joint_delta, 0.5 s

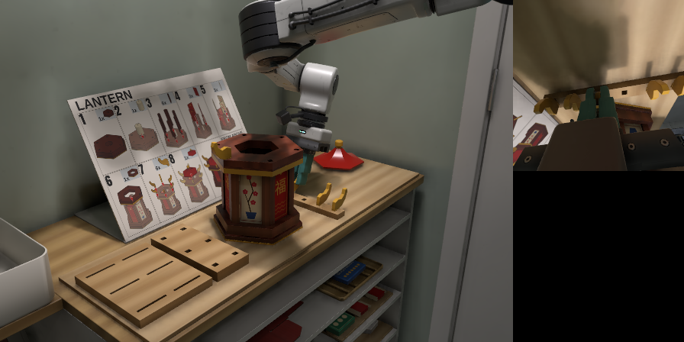R joints -22 74 112 82 -68 -85 21, 763 -114 51, 0 32 -95, -100 0 0, 7. Torso joints 522. Base. Camera 91 784 527, 62 -69 -38, -75 -66 -1

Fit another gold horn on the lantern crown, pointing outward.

R469567455578447441462493 B500500500
